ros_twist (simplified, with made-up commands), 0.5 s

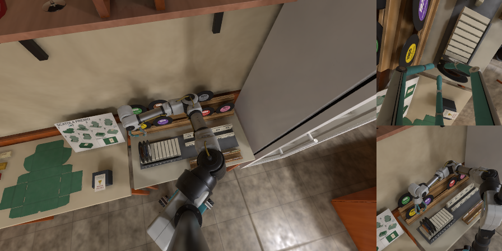R 558 -142 246, -1 0 -100, -73 69 0, 33, tips 0 -23 200, 20 12 200, -20 12 200. Base. Head -49 64. Camera 17 -54 1270, 28 -32 -90, -75 -66 0

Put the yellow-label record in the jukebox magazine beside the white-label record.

twist: {linear: {x: 0.083, y: -0.039, z: 0.003}, angular: {x: 0.00, y: 0.01, z: -0.70}}
gripper: {position: 0.033}
thumb: {thumb_x: 0.000, thumb_y: 0.000, thumb_z: 0.000}
index: {index_x: 0.000, index_y: 0.000, index_z: 0.000}
middle: {middle_x: 0.000, middle_y: 0.000, middle_z: 0.000}
cmd_vel: {linear: {x: 0.000, y: 0.000}, angular: {z: 0.000}}
head: {pan: 0.00, tilt: 0.00}
